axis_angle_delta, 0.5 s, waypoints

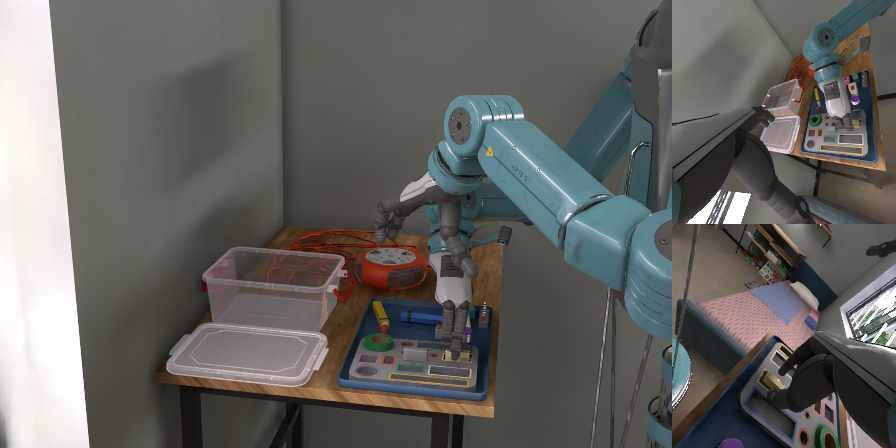R 370 56 36, -2 2 -100, -3 100 2, 14, tips 15 26 125, 15 68 125, 7 43 73. L 405 216 225, 0 0 -100, -71 71 0, 96, tips 15 36 106, 21 -129 107, 4 -130 108. Base. Camera 320 1250 598, 18 -94 -30, -98 -20 1

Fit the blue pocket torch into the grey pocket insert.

right position: 3.0 -6.0 3.1; rotation: 0.07 -0.29 -0.96 2.5; gripper: 1.4; thumb: 0.0 0.0 0.0; index: 0.0 0.0 0.0; middle: 0.0 0.1 0.0
left thumb: 0.0 0.0 0.1; middle: 0.0 0.0 0.0
